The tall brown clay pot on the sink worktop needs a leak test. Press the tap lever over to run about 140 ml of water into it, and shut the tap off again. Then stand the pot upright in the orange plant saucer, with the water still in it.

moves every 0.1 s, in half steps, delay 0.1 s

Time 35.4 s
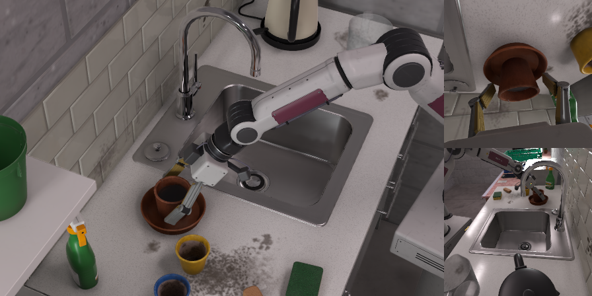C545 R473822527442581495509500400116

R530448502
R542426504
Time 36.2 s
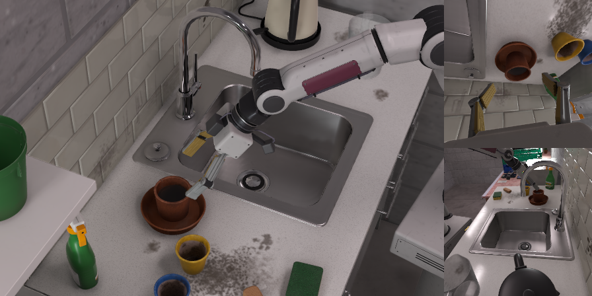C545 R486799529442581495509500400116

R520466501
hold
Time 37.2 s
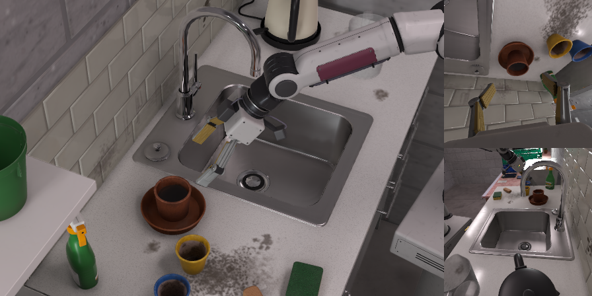C545 R490792529442581495509500400116

hold
hold
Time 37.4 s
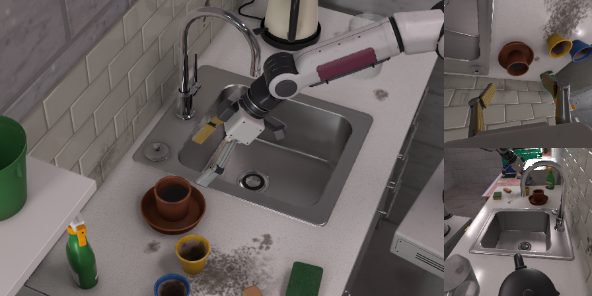C545 R490792529442581495509500400116

hold
hold
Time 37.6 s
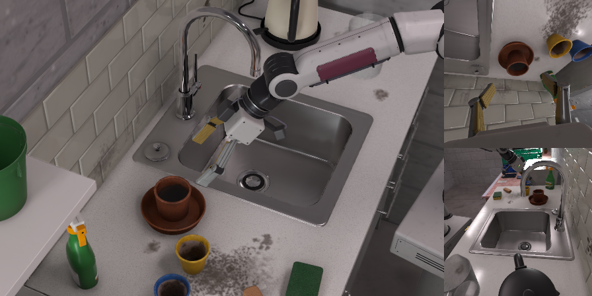C545 R490792529442581495509500400116

hold
hold
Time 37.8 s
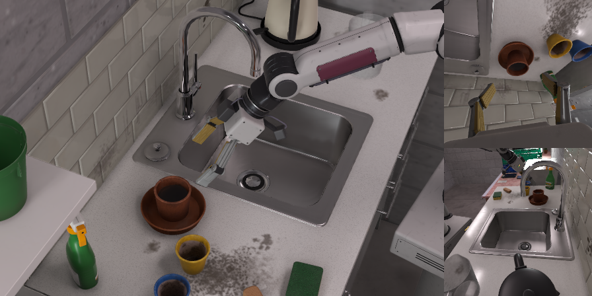C545 R490792529442581495509500400116

hold
hold
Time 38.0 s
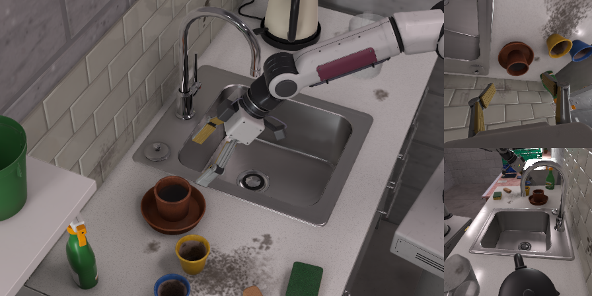C545 R490792529442581495509500400116

hold
hold
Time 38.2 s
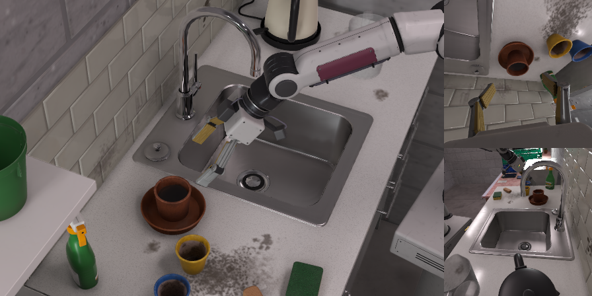C545 R490792529442581495509500400116

done
